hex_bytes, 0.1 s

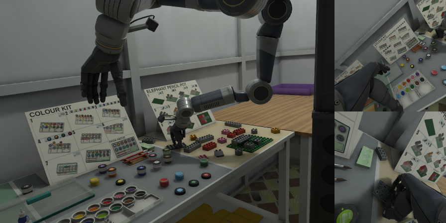R 9 419 1149, 0 100 0, -29 0 96, 19, tips 17 23 106, 17 70 107, 7 43 70, -10 40 63, -21 39 57. L -149 92 628, 0 100 0, 66 0 -75, 96, tips 15 12 123, 21 -106 124, 4 -106 125, -13 -107 122, -28 -104 102. Base. Camera 422, -2 21 98, 100 9 0

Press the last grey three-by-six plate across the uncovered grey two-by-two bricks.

7EA7EC76D800800800F4E8008008008008008008008007E98017FE7EB800800800800800800800800800000800800800800800800800800800800800800800800800800800800
